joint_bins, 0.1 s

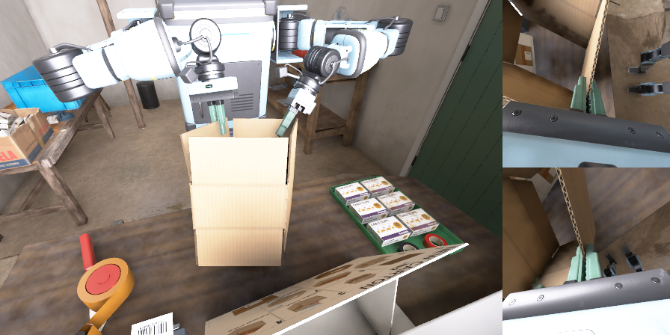R joints 98 25 -78 120 74 -99 116, 398 -56 309, 31 4 -95, -38 -91 -16, 3. L joints 104 57 -98 130 88 -49 -33, 376 114 271, 17 -56 -81, -93 18 -31, 3. Torso joints 502. Base. Camera 944 -89 586, -79 16 -59, 21 98 -2

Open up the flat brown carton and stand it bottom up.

127 121 129 110 136 127 142 1 129 127 130 113 148 119 111 0 129 128 128 128
